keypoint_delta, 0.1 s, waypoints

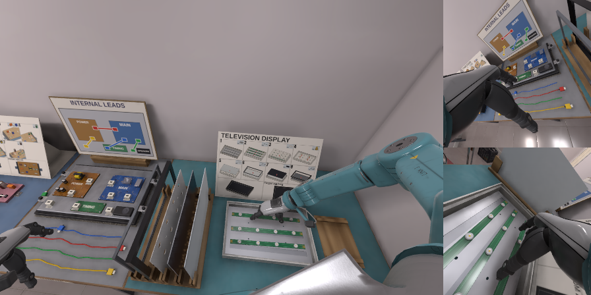R 180 718 315, 0 100 0, -99 0 10, 72, tips 15 -12 123, 15 106 123, 6 43 74. L -448 504 132, 0 100 0, 35 0 -94, 96, tips 15 12 123, 21 -106 124, 4 -106 125. Base. Head -20 45. Camera 751, 0 70 71, 100 0 0

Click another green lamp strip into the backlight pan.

R500505475495500500505500500t500500500i500500501m500500499 L500499500 B500500500
